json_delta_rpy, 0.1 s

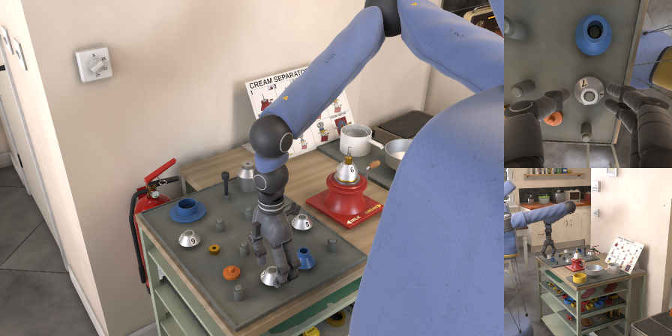R 505 153 50, 0 0 -100, -98 -20 0, 62, tips 0 -43 177, 15 42 178, -15 42 178. Base. Camera -288 521 849, 80 -33 -51, -39 -92 -3

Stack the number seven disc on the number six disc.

{"arm": {"position": {"x": 0.1, "y": 0.3, "z": -4.2}, "grip": 0.40, "thumb": {"thumb_x": 0.0, "thumb_y": -1.6, "thumb_z": 0.1}, "index": {"index_x": 0.0, "index_y": 1.0, "index_z": 0.0}, "middle": {"middle_x": 0.0, "middle_y": 1.0, "middle_z": 0.0}}}
